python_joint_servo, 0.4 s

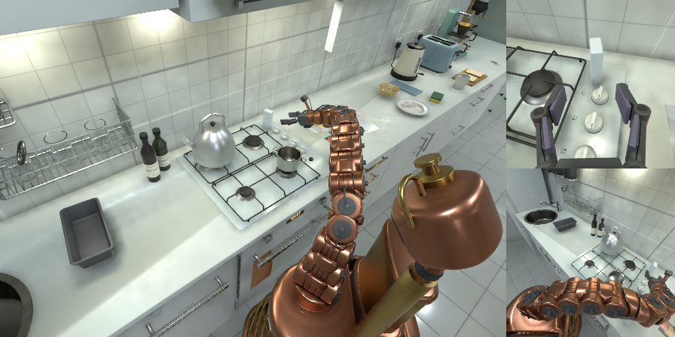R joints 118 15 -14 14 -93 -23 -94, 193 -730 1030, 78 -44 -44, -49 -87 0, 65. Torso joints 476. Camera 267 476 1833, 4 -72 -69, -99 -11 5
arm.servo_j([2.057, 0.258, -0.247, 0.243, -1.627, -0.402, -1.648])
arm.gripper.move(0.065)
torso.move(0.476)

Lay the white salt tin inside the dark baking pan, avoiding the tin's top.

arm.servo_j([2.080, 0.288, -0.244, 0.209, -1.676, -0.409, -1.603])
